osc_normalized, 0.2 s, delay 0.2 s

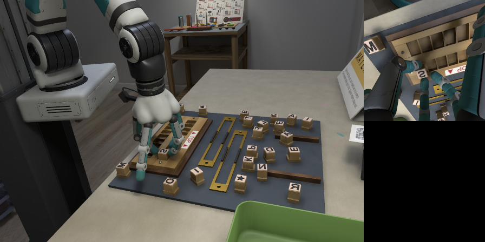R 397 -247 49, 3 6 -100, 100 5 4, 28, tips 0 -22 147, 113 -37 129, 13 17 147, -13 18 147, -113 -37 129. Base. Camera 523 -822 408, -12 89 -45, 99 8 -10

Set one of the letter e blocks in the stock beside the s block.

[0.114, -0.004, 0.130, -0.003, -0.002, 0.027, 0.65, 0.000, 0.000, 0.000, 0.000, 0.000, 0.000, 0.000, 0.000, 0.000, 0.000, 0.000, 0.000, 0.000, 0.000, 0.000, 0.000, 0.000, 0.000]
